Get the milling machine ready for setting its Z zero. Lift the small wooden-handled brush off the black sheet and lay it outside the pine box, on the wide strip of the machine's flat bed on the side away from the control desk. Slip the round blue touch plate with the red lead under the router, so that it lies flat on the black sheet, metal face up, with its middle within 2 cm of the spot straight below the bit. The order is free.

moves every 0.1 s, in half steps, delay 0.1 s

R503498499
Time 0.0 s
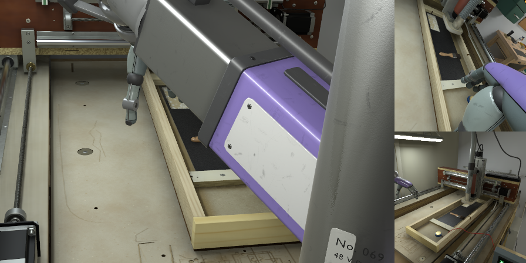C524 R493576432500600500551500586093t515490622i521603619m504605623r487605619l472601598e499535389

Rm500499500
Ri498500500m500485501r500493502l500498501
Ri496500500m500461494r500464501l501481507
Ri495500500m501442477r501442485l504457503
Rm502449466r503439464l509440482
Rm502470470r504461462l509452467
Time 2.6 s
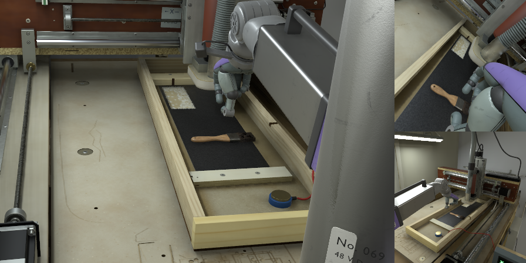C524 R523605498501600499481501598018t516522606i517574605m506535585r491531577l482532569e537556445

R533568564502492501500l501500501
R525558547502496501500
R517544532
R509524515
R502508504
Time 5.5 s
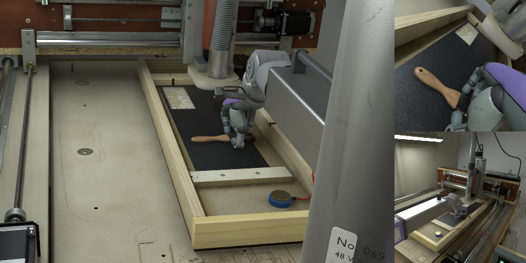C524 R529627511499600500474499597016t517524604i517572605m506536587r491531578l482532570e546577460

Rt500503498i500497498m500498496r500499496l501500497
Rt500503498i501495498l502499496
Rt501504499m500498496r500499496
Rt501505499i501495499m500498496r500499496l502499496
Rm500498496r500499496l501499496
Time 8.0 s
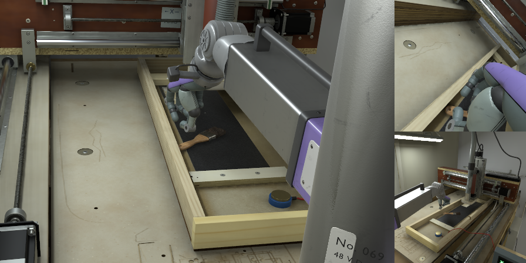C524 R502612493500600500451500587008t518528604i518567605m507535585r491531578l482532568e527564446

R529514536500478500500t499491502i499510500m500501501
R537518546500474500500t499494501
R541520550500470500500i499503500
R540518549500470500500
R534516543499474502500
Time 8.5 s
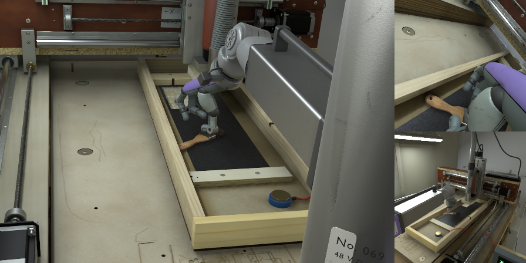C524 R510617504501600500433500574024t517518606i516578605m506536587r491531578l482532570e537568460

R527512532501480503500
R522508521502486501500
R511502509
R505500503500498500500
hold
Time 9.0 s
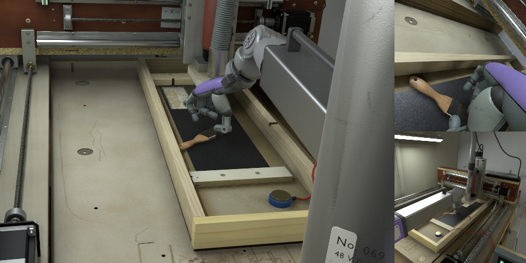C524 R515620511500600500424500565024t517518606i516578605m506536587r491531578l482532570e544571471

R501496498
hold
hold
R501510498
R502524497
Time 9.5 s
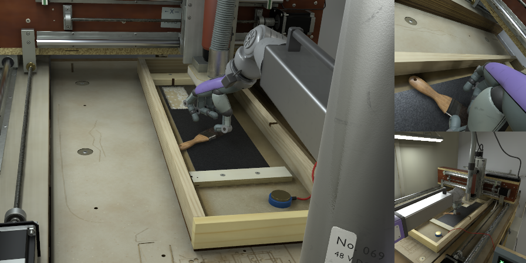C524 R516620511500600500424500565024t517518606i516578605m506536587r491531578l482532570e545571471

R502528497500498500500
R502524497
R501520498
R501514498
R501506498
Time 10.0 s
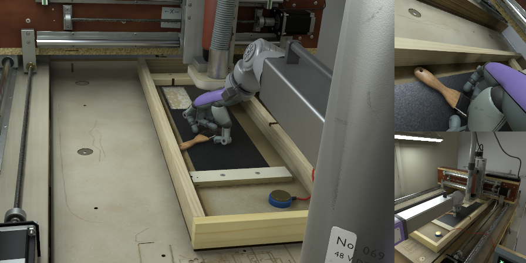C524 R516627511500600500423500564024t516518606i516578605m506536587r491531578l482532570e545577471

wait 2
Rt500503499i500497500
Rt501506498i501493500
Rt501509498i501490500
Rt501510499i501489500
R502502497t500501500i500499500r500500499
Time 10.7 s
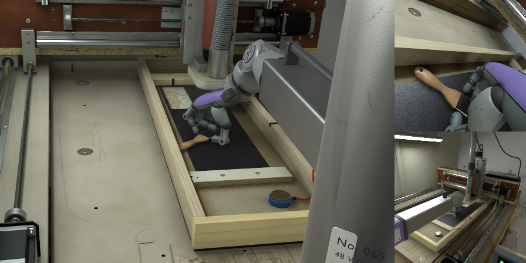C524 R516627511500600500423500564018t517522605i517575605m507536586r491531578l482532570e545577471

Rt500502499i500498499m500499497r500499496l501499498
Rt500503498i500496498m500498496l501499496
Rm500498496r500499496l502499496
Rt501505498i501495499m500498496r500499496l502500496
Rm500498496r500499496l501500496
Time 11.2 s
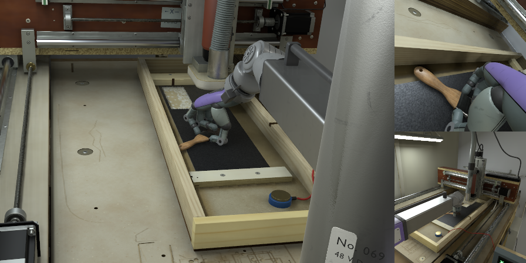C524 R516627511499600500423499564011t517527604i517570604m507535583r491531575l483531566e545577471

Rm500499496r500499496l501499496
Rm500499496r500499496l501499496
Rm500499496r500499496l501500496
R501498498m500499496r500499496l500500497
R501490498m500499496r500499496l500500498
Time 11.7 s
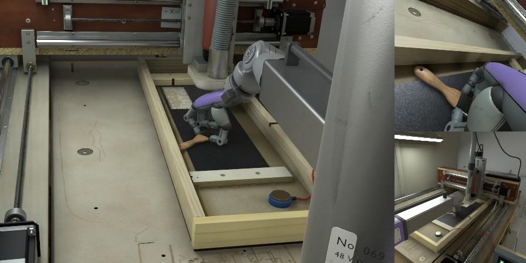C524 R516627511499600500423499564009t518527604i518570604m507533577r492529570l484531560e545577471

R502480497m500500496r500500496l500500498
R500464496
R498450496
R485436486500502500500m500500497r500500497
R469430470500504500500
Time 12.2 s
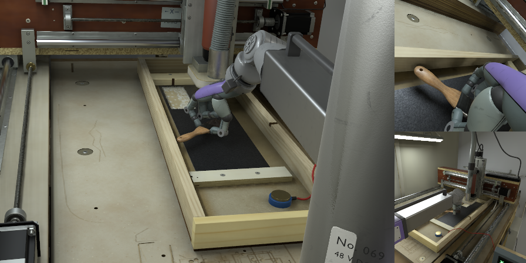C524 R516621511500600500423500564009t518527604i518570604m507532572r492529566l483531556e545572471

R444450447500506500500
R423478431500510500500
R414496423500512500500
R415498421500510500500
R415498421500510500500
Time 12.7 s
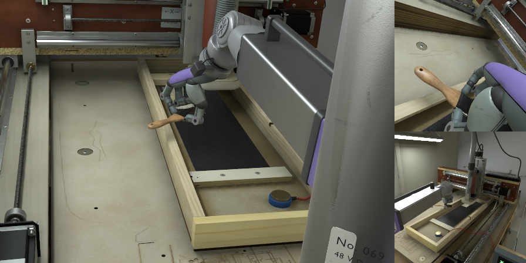C524 R500612497500600500428500569009t518527604i518570604m507532569r492528565l483531556e531564457

R413498420500510500500
R414506423500512500500
R421522430499510502500
R443552449499506502500
R466578468500504500500
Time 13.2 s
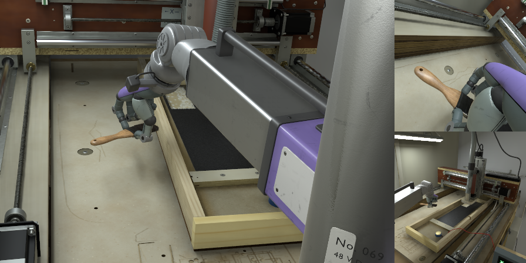C524 R478614478500600500435500576009t518527604i518570604m507532569r492528565l483531556e511566437

R485576486
R497562493
R503542499
R503524499
R503510499
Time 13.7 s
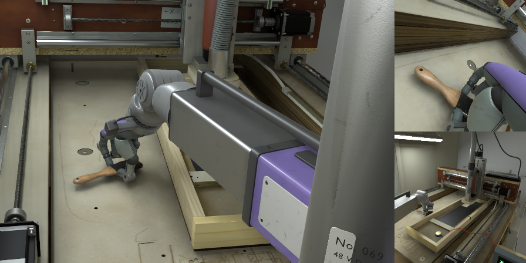C524 R474630473500600500436500577009t518527604i518570604m507532569r492528565l483531556e507580432

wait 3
R501498498
Rt500502499i500497499r500500499
R501496498t500499500i500499500r500499500
R500494500i500501500r499500500
Rt500499500r500500499
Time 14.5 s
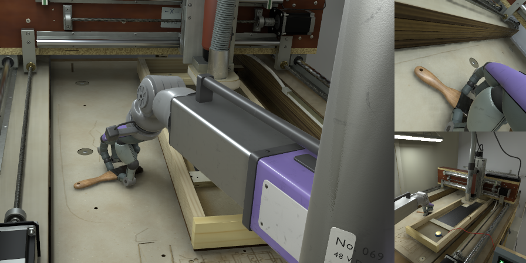C524 R474632473500600500436500577010t518527604i517570604m507532569r492528565l483531556e507581432

Rt500499500i500502500r500500499
Rt500498500
Rt499495501i499505500m500500501r500501500l500500501
Rt499493502i499506500m500501508r500500503l499500505
Rm500502513r499502507l500499507
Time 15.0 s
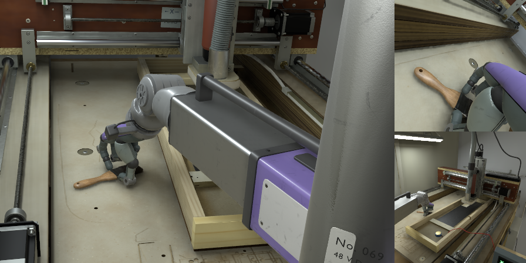C524 R474632474500600500436500577014t518524604i517573605m507532569r492528565l483531556e507581432

Rt499497501m500503513l499501507
Rm500503509r500501504l500501505
R501492498t499497501i499503502r500501503
R501482498m499501503r500501503l500500505
R501470498r500501503l500500505
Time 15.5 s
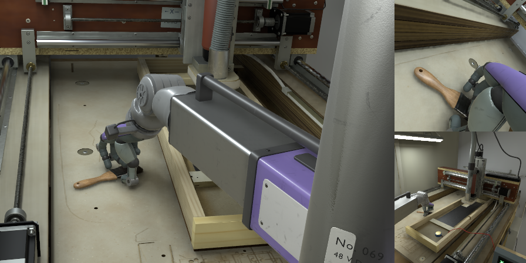C524 R474632474500600500436500577024t516518606i516578605m507535585r492530573l482531564e507581432

R504460498m500501501r500501503
R507440497r500501502l500501502
R515422495l500501502
R542426487500502500500r500500501
R572446477500504500500
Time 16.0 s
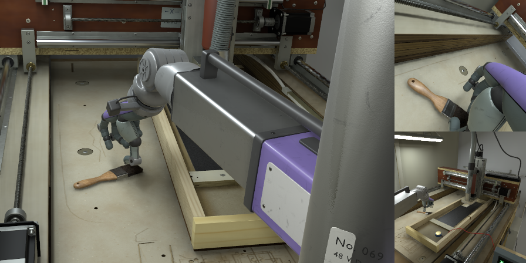C524 R475619473500600500436500577028t516516607i516580607m506536587r492532577l482532569e508570432

R591470470500506500500
R599488469
R603496469500504500500
R603498469500506500500
R604500467498506499500
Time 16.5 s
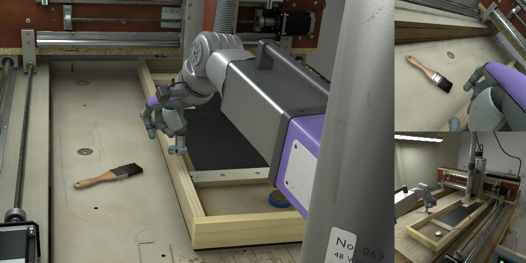C524 R494612467500600501439500579028t516516607i516580607m507536587r492531578l482532570e527564423

R603500466498504499500
R602502468498504499500
R603506469
R603510469500502500500
R602514468501502498500
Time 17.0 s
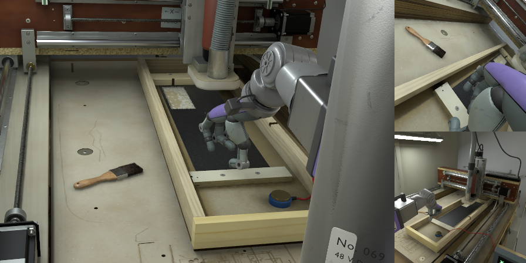C524 R524612459499600500443500582028t516516607i516580607m507536587r492531578l482532570e550565414

R593518470
R584522473
R560524481
R535524490
R515516495
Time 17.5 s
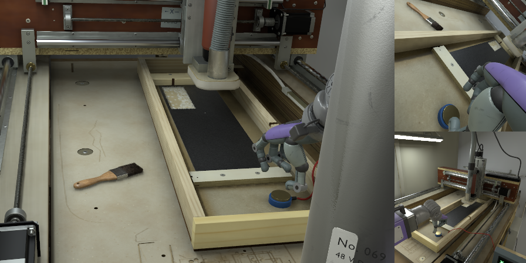C524 R546618452500600501443499582028t516516607i516580607m507536587r492531578l482532570e568570406

hold
hold
R501512498
R501524498
R501528498
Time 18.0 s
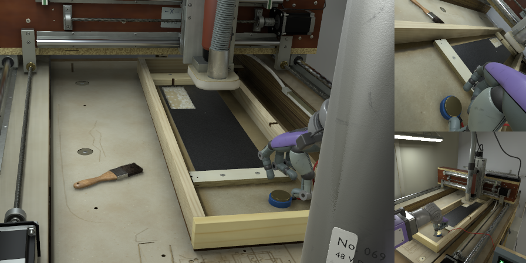C524 R548621452500600500443500582028t516516607i516580607m507536587r492531578l482532570e569572406

R501524498
R501518498
R501514498
hold
hold
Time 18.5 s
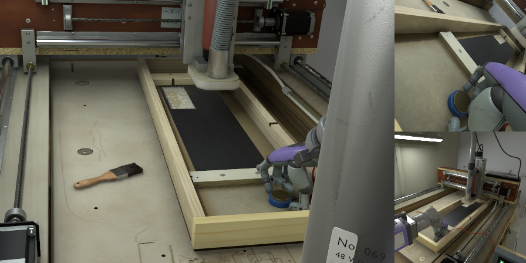C524 R548627452500600500443500582028t516516607i516580607m507536587r492531578l482532570e569577405

hold
Rt501504499i501496499
Rt501507497i501493498
Rt501509497i501490499
Rt500502499i500499499
Rt500504499i500497499m500499498r500499498l501500499
Rt501506499i501495498m500498496r500499496l501499496
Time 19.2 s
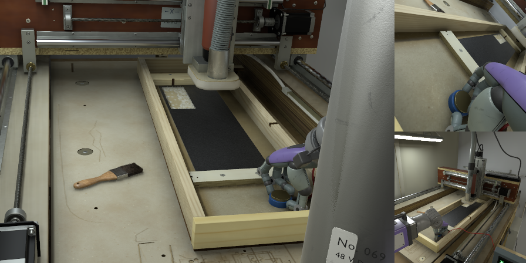C524 R548627452500600500443500582018t517522605i517574606m507536587r492531578l482532570e569577405

Ri501493498m500498496l502499496
Rt500506498i501492498m500498496r500499496l502499496
Rt500507498m500498496r500499496l502500496
Rm500499496r500499496l501499496
Rm500499496r500499496l501499496
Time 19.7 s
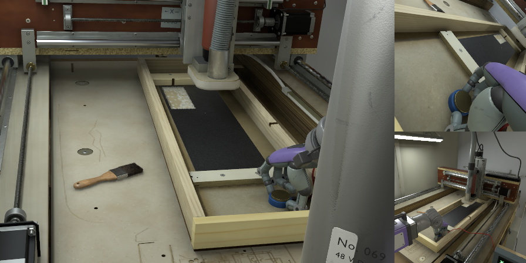C524 R548627452500600500443500582015t517523605i517573605m507534581r492530574l484531564e569577405

Rm500499496r500499496l500500497
Rm500499496r500499496
R501494498m500499496r500499496l500500498
R501484498m500499496r500499496l500500498
R501472503500502500500
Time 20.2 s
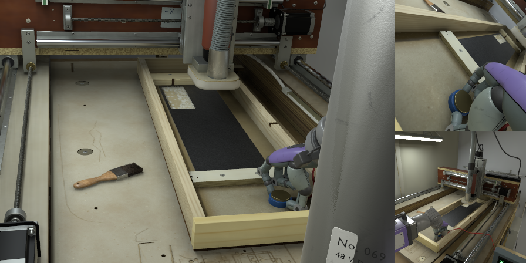C524 R548627452500600500443500582015t517523605i517573605m507532575r492529569l483530560e569577405

R499464509m500500497r500500497l500501499
R492466531499506502500
R483472560500510500500
R475484586500514500500m500501499r500501498
R473492597500516500500
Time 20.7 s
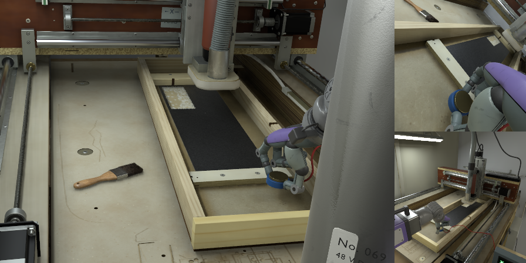C524 R547620456500600500446500584014t517523605i517573605m507532571r492528566l483531557e567571412

R473498601502516501500
R471498603502516501500
R473498601502516501500
R471498600503516499500
R471498600503514499500
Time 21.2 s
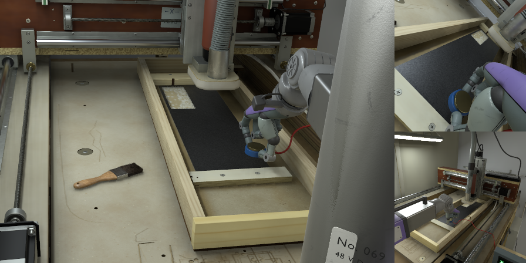C524 R538619485500600499459501591015t517523605i517573605m507533570r492529565l483531557e557570436

R471498600502516501500
R473502597502516501500
R474508592503514499500
R480520571501510498500
R489530543500508500500
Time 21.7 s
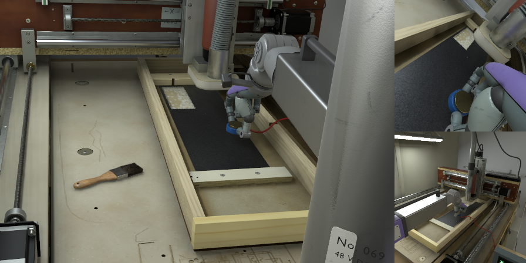C524 R530620510500600500472500596015t517523605i517573605m507533570r492529565l483531557e547571460

R495530518502504501500
R498524506
R500512500
R501502498
hold
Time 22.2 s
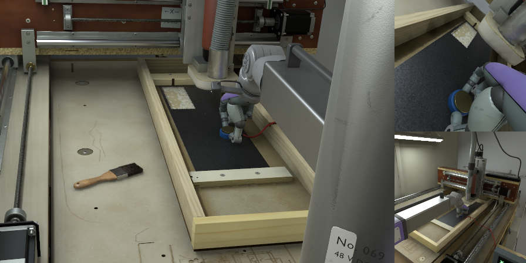C524 R529627517500600500475500597015t517523605i517573605m507533570r492529565l483531557e545577466

hold
Rt501505499i501496499
R501496498t500501500i500499500
Rt500499500i500501500r500499500
Rr500499500
Rt500499500i500501499r500500499
Rr500501500
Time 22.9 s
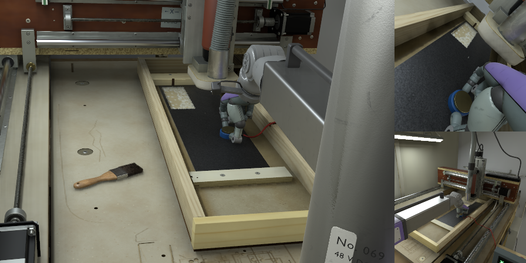C524 R529627517500600500475500597017t517522605i517574606m507533570r492528565l483531557e545577466

Rt499496502i499504500
Rt499494502i499505501m500501507r500500503l500500505
R499490497m500501511r499500503
R499476497m500502511r499501509l500501509
R502462489m500503508l500501506
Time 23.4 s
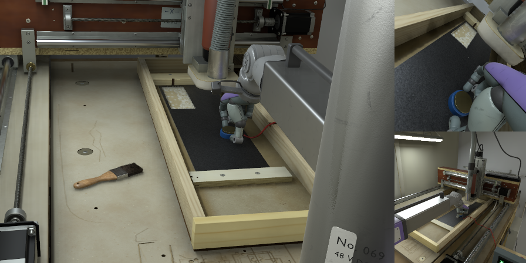C524 R529627517500600500475500597024t516517607i516579606m507533574r492529567l483531559e545576466

R502454471503504499500m500502506r500502506
R501458446506508502500r500501503l500501502
R499474421509512501500m500501503r500501503l500501505
R500492407511514502500
R501498410511514502500l500500502
